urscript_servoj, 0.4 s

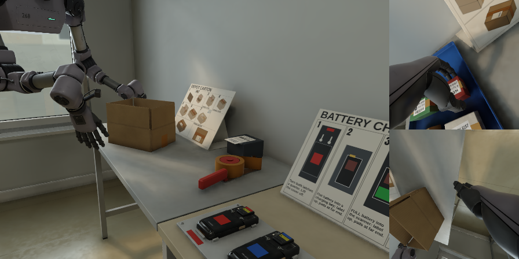R joints 17 2 82 48 -108 77, 443 -109 192, -36 92 -14, 13 -10 -99, 30, tips 56 104 74, 30 143 97, 5 154 102, -20 144 97, -44 122 85. L joints -22 26 87 -3 -46 65, 303 499 39, -4 -10 -99, -66 -74 11, 65, tips 15 -7 125, 24 -86 125, 5 -86 125, -11 -40 66, -27 -38 60. Torso joints 646. Base. Camera 1167 -918 434, -36 89 -26, 93 38 1
servoj([0.2948, 0.0410, 1.4284, 0.8353, -1.8931, 1.3420]) # right
rq_move(177) # right
set_thumb([0.056, 0.104, 0.074]) # right
set_index([0.030, 0.143, 0.097]) # right
set_middle([0.005, 0.154, 0.102]) # right
set_ring([-0.020, 0.144, 0.097]) # right
set_little([-0.044, 0.122, 0.085]) # right
servoj([-0.3852, 0.4577, 1.5108, -0.0526, -0.7941, 1.1365]) # left
rq_move(84) # left
set_thumb([0.015, -0.007, 0.125]) # left
set_index([0.024, -0.086, 0.125]) # left
set_middle([0.005, -0.086, 0.125]) # left
set_ring([-0.011, -0.040, 0.066]) # left
set_little([-0.027, -0.038, 0.060]) # left
set_torso([0.646])
set_base([0.000, 0.000, 0.0000])

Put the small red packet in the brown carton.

set_index([0.030, 0.143, 0.096]) # right
servoj([-0.3834, 0.4548, 1.5051, -0.0591, -0.7886, 1.1384]) # left
rq_move(98) # left
set_thumb([0.015, -0.010, 0.125]) # left
set_index([0.024, -0.081, 0.125]) # left
set_middle([0.005, -0.081, 0.125]) # left
set_base([0.000, 0.000, -0.0001])
